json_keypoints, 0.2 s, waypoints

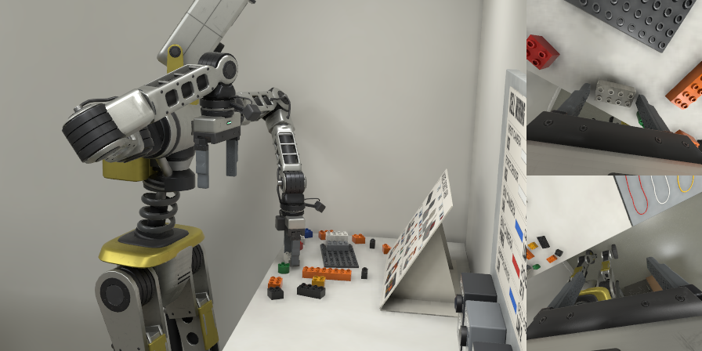R 270 -240 370, 0 0 -100, 0 -100 0, 110. L 198 347 22, -1 1 -100, 56 -83 -1, 82. Base. Camera 934 -1533 687, -39 89 -21, 91 40 1
{"right": {"points": [269.8, -240.0, 490.0, 269.8, -174.9, 370.0, 269.8, -304.9, 370.0]}, "left": {"points": [199.1, 346.2, 142.0, 227.1, 305.0, 21.5, 169.5, 389.2, 22.6]}, "base": [0.0, 0.0, 0.000]}

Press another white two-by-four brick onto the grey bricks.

{"right": {"points": [269.8, -240.0, 489.9, 269.8, -174.9, 369.9, 269.8, -304.9, 369.9]}, "left": {"points": [199.1, 346.2, 140.0, 227.1, 305.0, 19.6, 169.5, 389.2, 20.5]}}
